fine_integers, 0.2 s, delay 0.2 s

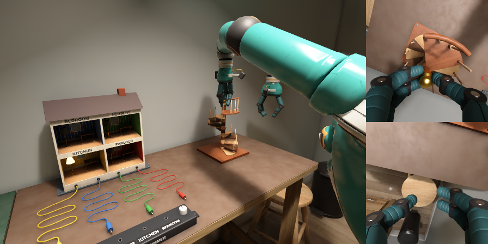R 447 -300 938, 0 0 -100, 100 4 0, 30, tips 0 -24 145, 12 23 146, -12 23 146. L 559 -72 1012, -1 -1 -100, -15 99 0, 12, tips 0 15 145, 12 -13 146, -12 -13 146. Base. Camera 99 666 1183, 66 -69 -29, -73 -69 -2
44686,-29973,93763,21719,22696,63,2956,0,-2385,14495,1152,2291,14632,-1151,2270,14648,55886,-7224,101173,2310,-31262,74,1161,0,1531,14479,1152,-1349,14637,-1152,-1330,14631,0,0,0

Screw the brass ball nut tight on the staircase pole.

44685,-29972,93766,21719,22695,63,3007,0,-2396,14492,1151,2300,14607,-1152,2193,14659,55902,-7246,101180,616,-31388,-38,0,0,647,14213,1152,-496,14370,-1151,-593,14367,-4,-5,4
